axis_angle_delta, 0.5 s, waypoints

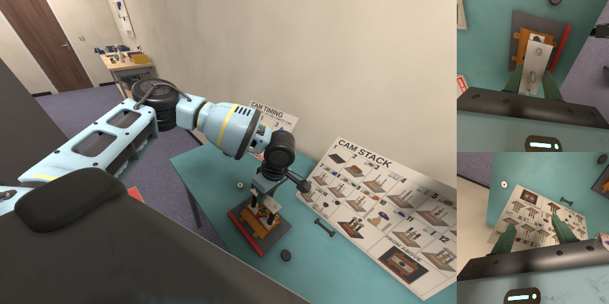R 445 -345 320, 0 0 -100, -18 98 0, 70. L 405 62 157, 1 1 -100, -90 44 0, 38. Base. Camera 94 39 597, 68 35 -65, 46 -89 0

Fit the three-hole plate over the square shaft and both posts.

right position: 0.0 0.0 0.0
left position: 0.0 0.0 -0.3; rotation: -0.97 -0.21 -0.11 0.3; gripper: 2.7
base: 0.0 0.0 0.0
